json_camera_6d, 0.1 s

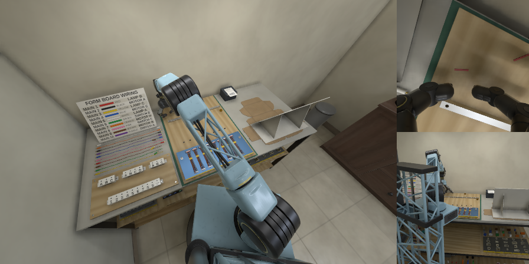R -247 -147 1090, 0 60 80, 72 -55 42, 27, tips 0 -26 158, 30 125 157, 0 24 160, -30 125 157. Base. Head 7 54. Camera 828, 0 -59 -81
{"arm": {"position": [-0.247, -0.147, 1.090], "rotation": [-0.693, -0.578, 0.431, 0.721, -0.554, 0.416], "gripper": 0.027, "thumb": [0.000, -0.026, 0.158], "index": [0.030, 0.125, 0.157], "middle": [0.000, 0.024, 0.160], "ring": [-0.030, 0.125, 0.157]}, "base": [0.000, 0.000, 0.000], "head": [0.118, 0.937]}

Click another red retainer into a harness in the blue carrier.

{"arm": {"position": [-0.265, -0.150, 1.110], "rotation": [-0.693, -0.582, 0.425, 0.721, -0.559, 0.410], "gripper": 0.027, "thumb": [0.000, -0.027, 0.159], "index": [0.030, 0.124, 0.157], "middle": [0.000, 0.024, 0.160], "ring": [-0.030, 0.125, 0.157]}, "base": [0.000, 0.000, 0.000], "head": [0.117, 0.937]}
